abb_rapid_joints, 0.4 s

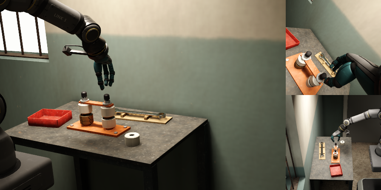R joints 22 6 10 114 25 27 -40, 502 -43 956, 0 -1 -100, 99 16 0, 29, tips 13 18 105, 20 60 105, 5 60 105. Torso joints 493. Base. Camera -609 -860 1319, 82 50 -28, 51 -86 -6
MoveAbsJ [21.7,6.3,10.2,114.0,25.1,27.0,-40.3], vmax, fine, tool0;
g_MoveTo 29.0;
Set_thumb [12.7,18.2,104.8];
Set_index [19.8,59.9,105.3];
Set_middle [5.2,59.6,105.3];
Set_torso [493.5];
Set_base [0.0,0.0,0.0];

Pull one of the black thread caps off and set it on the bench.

MoveAbsJ [22.7,9.4,11.3,116.3,29.2,22.1,-45.4], vmax, fine, tool0;
g_MoveTo 28.3;
Set_thumb [12.7,19.0,104.8];
Set_index [19.8,59.6,105.5];
Set_middle [5.2,59.8,105.4];
Set_base [-0.1,0.0,0.0];
